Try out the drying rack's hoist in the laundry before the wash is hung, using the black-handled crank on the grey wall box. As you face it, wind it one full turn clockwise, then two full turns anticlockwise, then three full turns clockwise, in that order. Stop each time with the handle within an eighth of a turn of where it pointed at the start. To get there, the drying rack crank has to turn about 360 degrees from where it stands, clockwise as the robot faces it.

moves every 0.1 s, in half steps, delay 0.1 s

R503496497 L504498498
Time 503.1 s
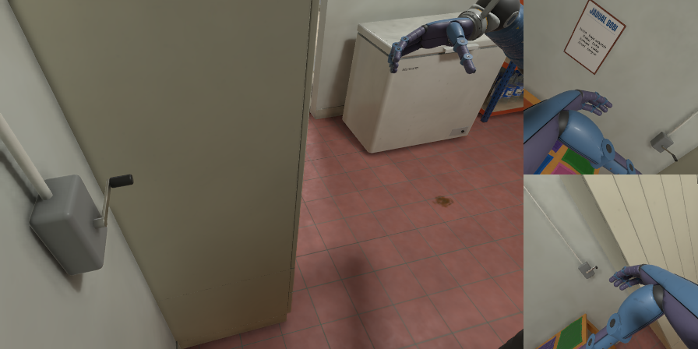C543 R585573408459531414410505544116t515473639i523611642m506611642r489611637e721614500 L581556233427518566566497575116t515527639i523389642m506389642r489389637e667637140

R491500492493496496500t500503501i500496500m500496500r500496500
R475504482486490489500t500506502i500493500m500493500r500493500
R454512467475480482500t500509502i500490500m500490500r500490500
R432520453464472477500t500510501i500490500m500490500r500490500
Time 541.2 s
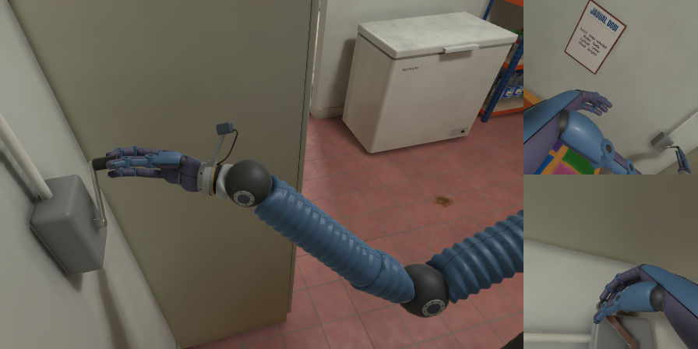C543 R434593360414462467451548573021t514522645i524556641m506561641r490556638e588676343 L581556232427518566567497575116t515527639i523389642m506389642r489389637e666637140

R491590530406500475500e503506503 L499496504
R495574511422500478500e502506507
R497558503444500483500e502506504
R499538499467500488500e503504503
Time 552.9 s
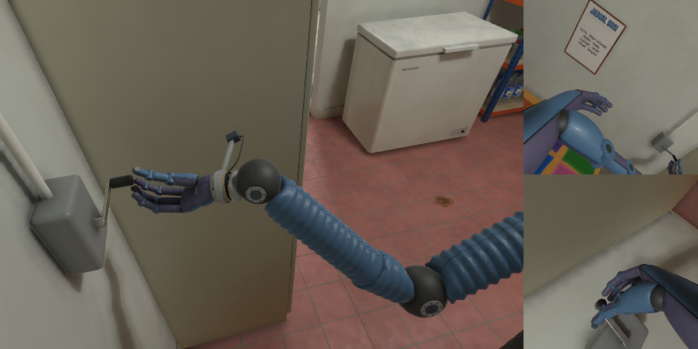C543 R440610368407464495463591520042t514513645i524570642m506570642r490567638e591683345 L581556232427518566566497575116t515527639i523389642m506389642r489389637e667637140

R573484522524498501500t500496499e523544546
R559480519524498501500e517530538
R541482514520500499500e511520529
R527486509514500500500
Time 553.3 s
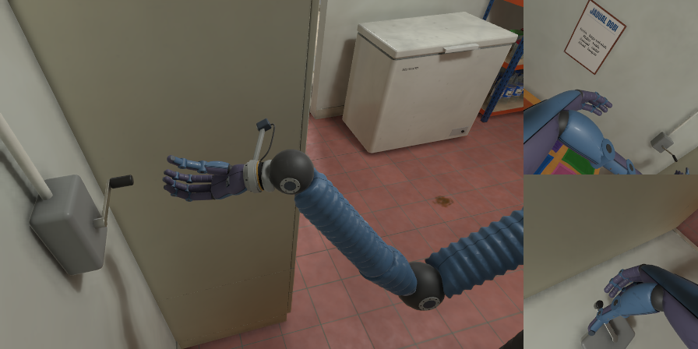C543 R454607372407465490463587532058t515505643i523578642m506578642r490579638e596692354 L581556232427518566566497575116t515527639i523389642m506389642r489389637e667637140

R514492505507500501500
hold
hold
R502496504
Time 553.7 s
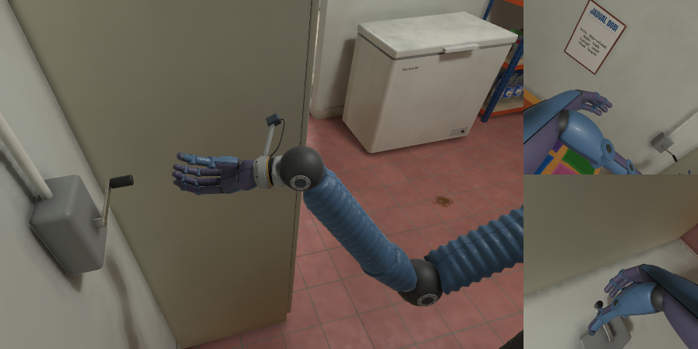C543 R459606373407466487464584540058t515505643i523578642m506578642r490579638e597694357 L581556232427518566566497575116t515527639i523389642m506389642r489389637e667637140

hold
hold
R502496507
R502496510
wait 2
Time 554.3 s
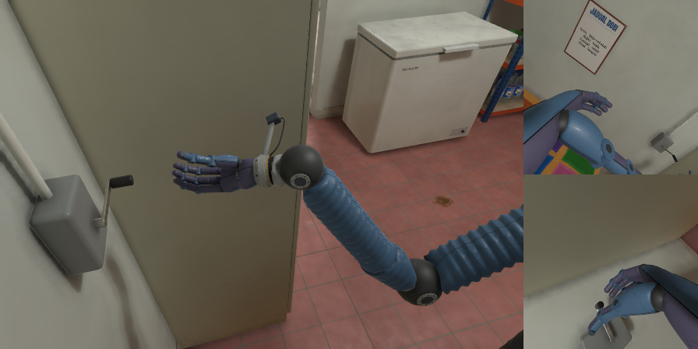C543 R459605374407466487464584540058t515505643i523578642m506578642r490579638e597693357 L581556232427518566566497575116t515527639i523389642m506389642r489389637e667637140

hold
hold
hold
hold
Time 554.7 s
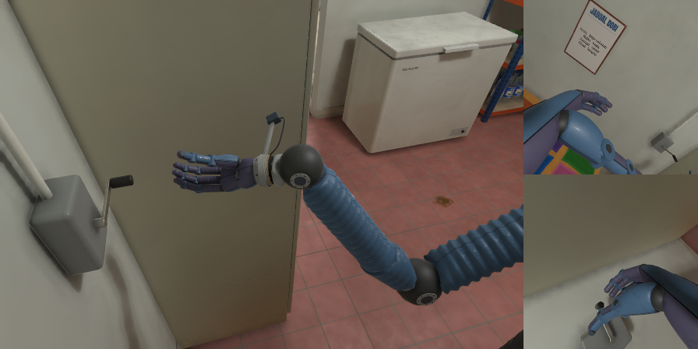C543 R459605374407466487464584540058t515505643i523578642m506578642r490579638e597693357 L581556232427518566566497575116t515527639i523389642m506389642r489389637e667637140

hold
hold
hold
hold
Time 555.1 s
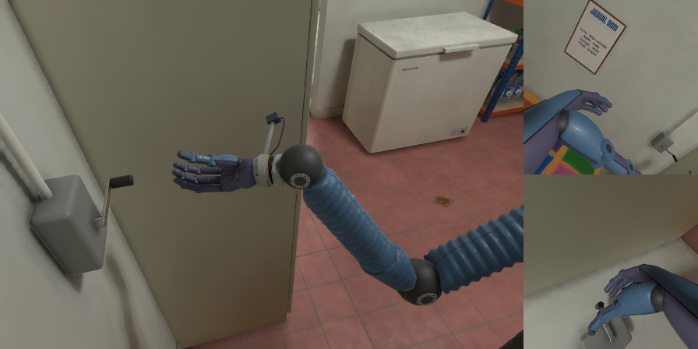C543 R459605374407466487464584540058t515505643i523578642m506578642r490579638e597693357 L581556232427518566566497575116t515527639i523389642m506389642r489389637e667637140

done
